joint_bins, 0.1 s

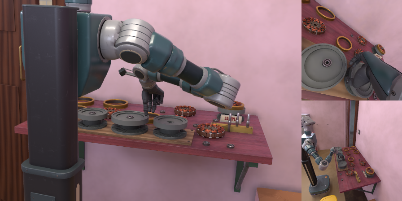R joints 49 48 -67 126 27 -89 75, 477 -107 103, 0 0 -100, 99 -11 0, 41, tips 15 20 124, 24 76 125, 7 76 125, -10 40 66, -21 39 60. Torso joints 736. Base. Camera -814 -447 478, 94 24 -24, 26 -96 4

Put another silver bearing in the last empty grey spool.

126 143 132 130 133 137 127 110 128 128 128 128 128 128 128 128 128 128 128 128 128 128 128 127 128 128 128
